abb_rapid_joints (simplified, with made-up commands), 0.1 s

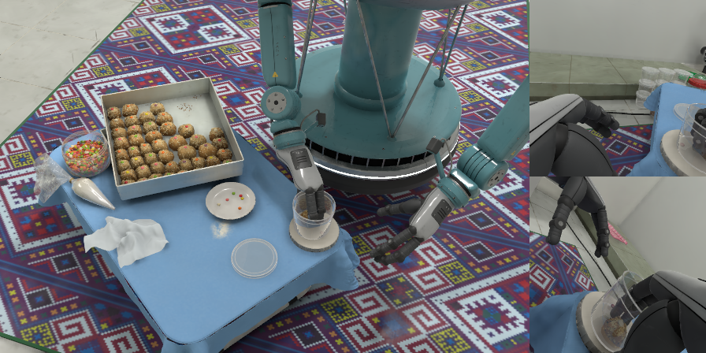R joints 10 -2 -17 61 -75 9 59, 400 -58 25, 19 13 -97, 81 53 23, 46, tips 15 16 124, 21 77 125, 4 77 125. L joints 32 18 -65 43 27 28 61, 420 87 38, 3 -75 -66, -100 -4 0, 92, tips 15 7 124, 21 -100 125, 4 -100 125. Torso joints 23. Camera 1102 39 851, -67 -18 -72, -28 96 2
T_ROB_R: MoveAbsJ [10.2,-1.7,-17.0,60.9,-75.3,9.4,59.1], v10, fine, tool0;
T_ROB_R: g_MoveTo 45.8;
T_ROB_R: Set_thumb [15.3,16.4,124.3];
T_ROB_R: Set_index [21.1,77.2,125.2];
T_ROB_R: Set_middle [4.3,77.2,125.3];
T_ROB_L: MoveAbsJ [31.5,18.5,-64.9,42.5,26.6,28.2,61.3], v10, fine, tool0;
T_ROB_L: g_MoveTo 91.9;
T_ROB_L: Set_thumb [14.8,6.6,124.5];
T_ROB_L: Set_index [20.9,-100.5,125.4];
T_ROB_L: Set_middle [3.7,-100.1,125.3];
Set_torso [23.2];

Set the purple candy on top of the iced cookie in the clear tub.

T_ROB_R: MoveAbsJ [9.7,-1.6,-16.7,61.3,-75.2,9.6,58.8], v30, fine, tool0;
T_ROB_R: g_MoveTo 46.2;
T_ROB_R: Set_thumb [15.5,16.9,124.4];
T_ROB_R: Set_index [21.0,76.9,125.7];
T_ROB_R: Set_middle [4.3,77.5,125.2];
T_ROB_L: g_MoveTo 91.7;
T_ROB_L: Set_thumb [14.8,6.5,124.5];
T_ROB_L: Set_index [20.8,-100.4,125.4];
T_ROB_L: Set_middle [3.8,-100.3,125.3];
